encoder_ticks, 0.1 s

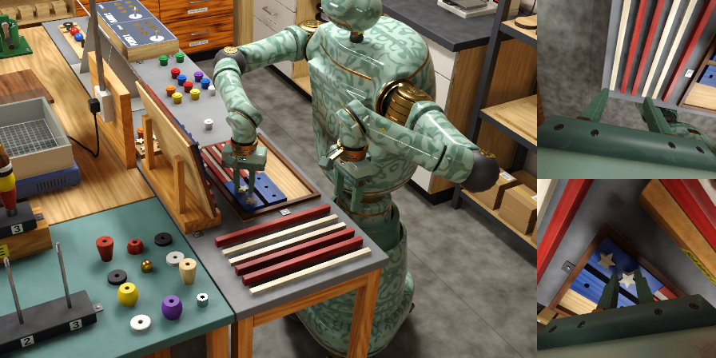R joints 103 -6 -93 72 126 -105 57, 488 97 48, -1 0 -100, 81 -58 -1, 27. L joints 117 85 -83 127 156 -136 96, 360 378 162, -1 0 -100, 1 -100 0, 60. Torso joints 247. Base. Camera 1143 1408 1101, -40 -72 -57, -88 47 3
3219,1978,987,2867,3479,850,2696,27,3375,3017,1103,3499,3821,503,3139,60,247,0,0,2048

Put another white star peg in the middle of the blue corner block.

3207,1977,983,2864,3466,857,2692,0,3375,3016,1103,3498,3821,503,3139,60,247,0,0,2048
